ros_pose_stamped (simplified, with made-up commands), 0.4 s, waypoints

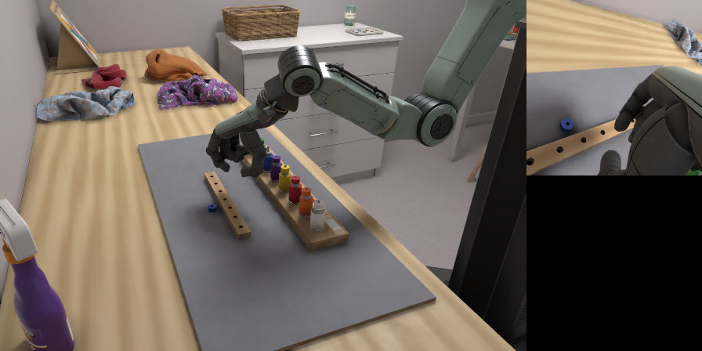R 680 -30 75, 4 3 -100, 67 -75 0, 15, tips 22 32 129, 23 81 130, 8 52 90, -13 49 80. Camera 866 746 512, -26 -83 -48, -95 30 0
pose: {position: {x: 0.6797, y: -0.0304, z: 0.0752}, orientation: {x: -0.934, y: -0.356, z: -0.024, w: 0.009}}
gripper: {position: 0.0149}
thumb: {thumb_x: 0.0221, thumb_y: 0.0324, thumb_z: 0.1289}
index: {index_x: 0.0233, index_y: 0.0806, index_z: 0.1304}
middle: {middle_x: 0.0082, middle_y: 0.0521, middle_z: 0.0897}
ring: {ring_x: -0.0132, ring_y: 0.0486, ring_z: 0.0799}

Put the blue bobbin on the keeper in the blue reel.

pose: {position: {x: 0.7348, y: -0.0136, z: 0.0310}, orientation: {x: -0.993, y: -0.118, z: -0.028, w: 0.001}}
gripper: {position: 0.0151}
thumb: {thumb_x: 0.0228, thumb_y: 0.0319, thumb_z: 0.1282}
index: {index_x: 0.0233, index_y: 0.0807, index_z: 0.1303}
middle: {middle_x: 0.0082, middle_y: 0.0521, middle_z: 0.0890}
ring: {ring_x: -0.0132, ring_y: 0.0486, ring_z: 0.0792}
